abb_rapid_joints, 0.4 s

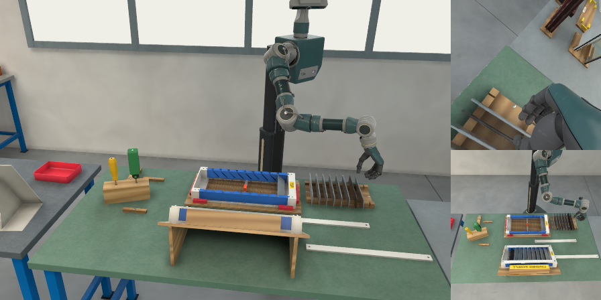R joints 45 25 -42 73 -131 81 162, 598 -133 126, -25 -24 -94, 67 66 -35, 22, tips 13 22 124, 21 59 125, 4 60 126, -12 68 121, -28 70 109. Torso joints 881. Base. Camera 1384 -1490 926, -71 55 -43, 61 79 0
MoveAbsJ [45.0,25.1,-41.7,73.1,-130.6,81.2,162.4], vmax, fine, tool0;
g_MoveTo 22.0;
Set_thumb [13.4,22.3,124.2];
Set_index [20.6,59.1,125.2];
Set_middle [4.3,59.6,125.5];
Set_ring [-12.1,68.2,121.4];
Set_little [-27.8,69.8,109.1];
Set_torso [880.9];
Set_base [0.0,0.0,0.0];

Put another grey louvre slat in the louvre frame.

MoveAbsJ [43.9,24.2,-42.2,70.8,-131.4,78.2,161.3], vmax, fine, tool0;
Set_thumb [13.3,22.4,124.2];
Set_middle [3.4,59.7,125.0];
Set_ring [-12.3,68.3,121.7];
Set_little [-27.7,69.7,109.0];
Set_base [0.0,-0.1,0.0];
